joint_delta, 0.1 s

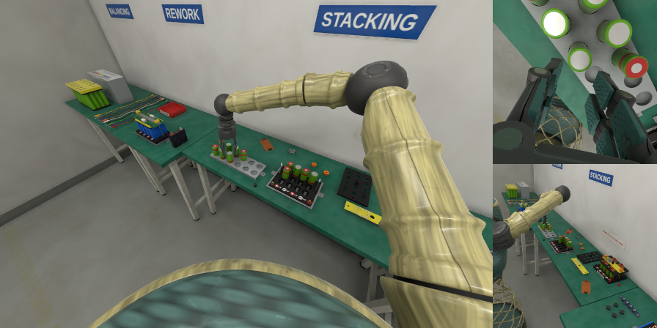R joints 110 2 64 82 -65 -70 57, 751 207 118, 0 0 -100, 23 -97 0, 39. Torso joints 592. Camera 131 14 644, 70 12 -70, 17 -99 0

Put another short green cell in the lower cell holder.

R496500498501494507503500
